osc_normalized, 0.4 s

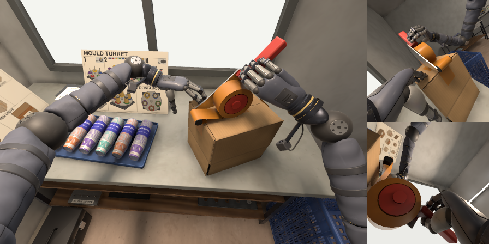R 558 -147 1147, 93 36 0, -31 81 50, 16, tips 16 30 124, 22 63 125, 4 61 126, -12 58 121, -27 58 109. L 596 16 990, -11 -46 -88, 7 88 -47, 96, tips 15 10 124, 21 -105 124, 4 -106 125, -12 -105 122, -28 -102 103. Base. Head 4 46. Camera 129 5 1392, 70 4 -72, 6 -100 0

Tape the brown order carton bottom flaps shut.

[0.079, -0.056, 0.114, -0.028, -0.049, 0.082, 0.97, 0.002, -0.008, 0.002, 0.000, 0.000, 0.000, -0.002, -0.002, -0.010, 0.001, -0.006, -0.003, 0.000, 0.000, 0.000, 0.000, 0.000, 0.000, 0.000, 0.000, 0.000, -0.79, 0.000, 0.000, 0.000, -0.005, 0.027, 0.016, 0.000, 0.007, 0.000, 0.000, 0.000, 0.000, 0.000, 0.000, 0.000, 0.000, 0.000, 0.000, 0.000, 0.000]
